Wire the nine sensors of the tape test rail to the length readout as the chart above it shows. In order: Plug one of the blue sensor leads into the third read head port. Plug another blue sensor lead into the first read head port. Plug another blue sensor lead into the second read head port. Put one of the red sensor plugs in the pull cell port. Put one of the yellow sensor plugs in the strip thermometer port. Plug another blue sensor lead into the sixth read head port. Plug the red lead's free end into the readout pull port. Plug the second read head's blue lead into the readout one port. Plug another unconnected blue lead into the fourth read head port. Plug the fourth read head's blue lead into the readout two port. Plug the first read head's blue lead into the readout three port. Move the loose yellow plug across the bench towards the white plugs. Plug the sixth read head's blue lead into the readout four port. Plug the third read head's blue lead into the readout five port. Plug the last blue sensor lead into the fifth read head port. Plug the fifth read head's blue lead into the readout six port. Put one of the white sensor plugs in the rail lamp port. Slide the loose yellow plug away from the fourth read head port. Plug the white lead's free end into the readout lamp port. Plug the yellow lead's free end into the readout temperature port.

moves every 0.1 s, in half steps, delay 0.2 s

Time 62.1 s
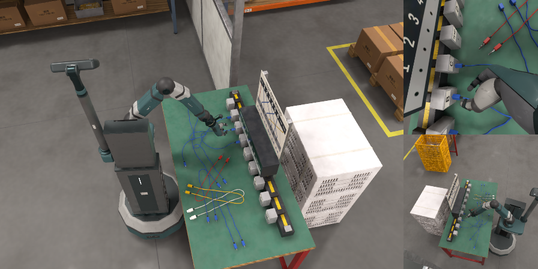C552 R530941603563550559503575434014t515527625i515567625m507544574e442823585

hold
R486486511499496499500t500498500i500502500
R470470523497490497500
R451462539494482497500i500501500
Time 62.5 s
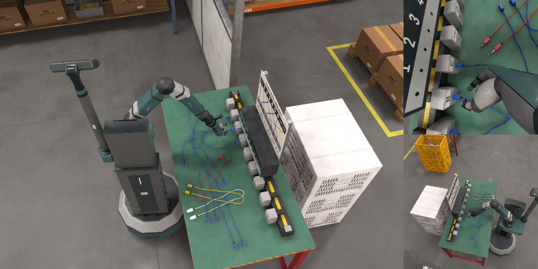C552 R528939604562550561505574433015t515526625i515568625m507544574e441822586

R438466554492474494500
R429476562492470494500
R424488565492468494500
R424496568492468491500
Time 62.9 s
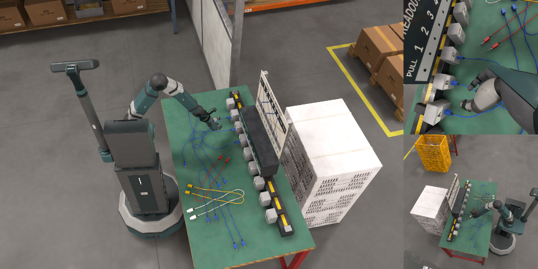C552 R514933615552551568521570432016t515525625i515569625m507544574e431815588

R424500568492466491500
R425500566492466491500
R425500566493466493500
R428498566493466493500
